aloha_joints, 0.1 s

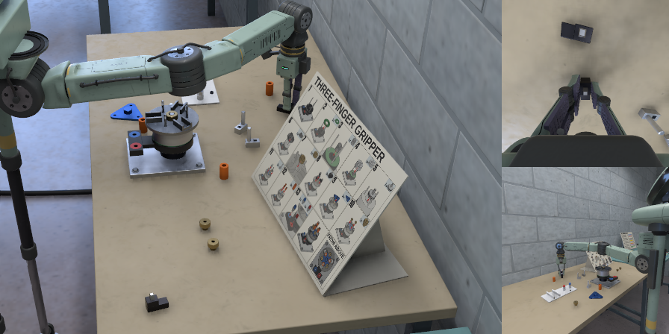R joints 0 97 -92 54 -83 93 -105, 824 307 34, 0 0 -100, -36 -93 0, 17. Torso joints 617. Base. Camera 825 -1555 1139, -4 81 -58, 100 7 3
[-0.006, 1.693, -1.602, 0.935, -1.455, 1.618, -1.834, 0.15, 0.617, 0.000, 0.000, 0.000]

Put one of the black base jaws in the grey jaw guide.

[-0.008, 1.706, -1.596, 0.929, -1.449, 1.631, -1.837, 0.08, 0.618, 0.000, 0.000, 0.000]
